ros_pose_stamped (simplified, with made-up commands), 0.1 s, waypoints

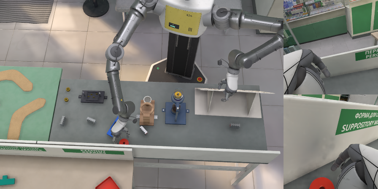R 844 -164 855, 26 30 -92, 77 -64 0, 46, tips 12 8 133, 16 94 134, 7 47 80, -11 44 71. L 505 335 1149, 16 -31 -94, -88 -48 0, 38, tips 13 -13 128, 16 -89 129, 7 -47 80, -11 -43 71. Base. Camera 1432 208 2812, -42 -16 -89, -31 95 -2
right_pose: {position: {x: 0.8436, y: -0.1639, z: 0.8552}, orientation: {x: -0.886, y: -0.417, z: -0.183, w: 0.084}}
right_gripper: {position: 0.0462}
right_thumb: {thumb_x: 0.0117, thumb_y: 0.0082, thumb_z: 0.1330}
right_index: {index_x: 0.0160, index_y: 0.0937, index_z: 0.1343}
right_middle: {middle_x: 0.0071, middle_y: 0.0474, middle_z: 0.0796}
right_ring: {ring_x: -0.0108, ring_y: 0.0435, ring_z: 0.0711}
left_pose: {position: {x: 0.5048, y: 0.3347, z: 1.1493}, orientation: {x: 0.845, y: -0.504, z: 0.151, w: 0.091}}
left_gripper: {position: 0.0385}
left_thumb: {thumb_x: 0.0130, thumb_y: -0.0132, thumb_z: 0.1283}
left_index: {index_x: 0.0160, index_y: -0.0887, index_z: 0.1294}
left_middle: {middle_x: 0.0071, middle_y: -0.0469, middle_z: 0.0797}
left_ring: {ring_x: -0.0109, ring_y: -0.0435, ring_z: 0.0711}
base: {forward: 0.0000, left: 0.0000, turn_left: 0.000}

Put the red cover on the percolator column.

right_pose: {position: {x: 0.8497, y: -0.1540, z: 0.8258}, orientation: {x: -0.886, y: -0.417, z: -0.184, w: 0.087}}
right_gripper: {position: 0.0474}
right_thumb: {thumb_x: 0.0115, thumb_y: 0.0076, thumb_z: 0.1332}
right_index: {index_x: 0.0161, index_y: 0.0938, index_z: 0.1340}
right_middle: {middle_x: 0.0072, middle_y: 0.0474, middle_z: 0.0796}
right_ring: {ring_x: -0.0109, ring_y: 0.0437, ring_z: 0.0707}
left_pose: {position: {x: 0.5047, y: 0.3349, z: 1.1493}, orientation: {x: 0.844, y: -0.507, z: 0.151, w: 0.091}}
left_gripper: {position: 0.0388}
left_thumb: {thumb_x: 0.0133, thumb_y: -0.0130, thumb_z: 0.1283}
left_index: {index_x: 0.0161, index_y: -0.0889, index_z: 0.1292}
left_middle: {middle_x: 0.0071, middle_y: -0.0469, middle_z: 0.0793}
left_ring: {ring_x: -0.0109, ring_y: -0.0435, ring_z: 0.0707}
base: {forward: 0.0001, left: 0.0003, turn_left: -0.001}
